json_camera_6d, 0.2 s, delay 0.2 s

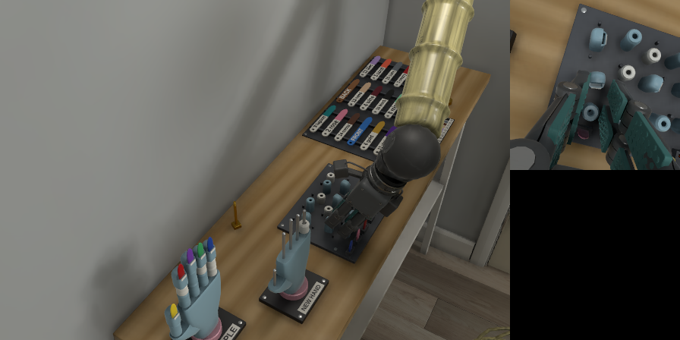R 169 95 1005, -33 53 78, 54 -57 62, 22. Camera 791, -3 -74 -67
{"arm": {"position": [0.169, 0.095, 1.005], "rotation": [-0.775, -0.624, 0.098, 0.539, -0.572, 0.619], "gripper": 0.022}}

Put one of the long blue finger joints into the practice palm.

{"arm": {"position": [0.169, 0.093, 1.004], "rotation": [-0.777, -0.622, 0.099, 0.537, -0.574, 0.618], "gripper": 0.000}}
